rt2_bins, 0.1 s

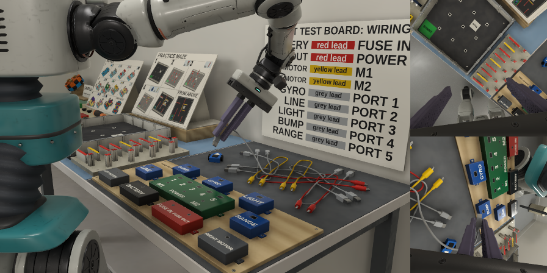R 274 -444 118, -10 59 -80, -23 77 59, 13. L 439 -43 330, 0 0 -100, 0 -100 0, 128. Base. Camera -709 -447 364, 97 4 -25, 4 -100 0

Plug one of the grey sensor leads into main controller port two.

0 119 133 128 133 113 161 255 128 128 128 128 128 128 0 128 128 128
